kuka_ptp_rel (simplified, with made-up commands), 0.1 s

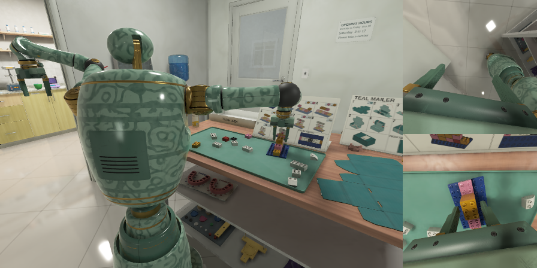R joints 75 101 -77 88 -112 92 -15, 337 -647 69, -1 0 -100, -42 -91 1, 48. L joints 124 12 63 99 13 136 8, 252 580 335, 0 0 -100, 0 -100 0, 110. Torso joints 244. Base. Camera -642 -295 453, 94 7 -34, 7 -100 -2

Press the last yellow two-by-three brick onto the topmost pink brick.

R: PTP_REL {A1 0.00, A2 0.08, A3 0.13, A4 0.11, A5 -0.07, A6 0.19, A7 -0.04}
